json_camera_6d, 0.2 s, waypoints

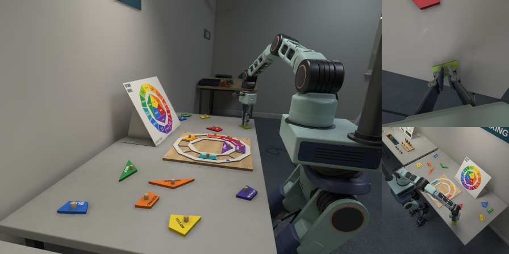R 328 -27 1480, -4 95 30, -35 -29 89, 11. Base. Camera 427, 4 -96 -29
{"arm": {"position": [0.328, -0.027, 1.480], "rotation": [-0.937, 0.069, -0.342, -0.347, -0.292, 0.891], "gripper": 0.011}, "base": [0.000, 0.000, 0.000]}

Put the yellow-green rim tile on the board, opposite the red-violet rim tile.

{"arm": {"position": [0.328, -0.051, 1.472], "rotation": [-0.937, 0.069, -0.342, -0.347, -0.292, 0.891], "gripper": 0.000}, "base": [0.000, 0.000, 0.000]}
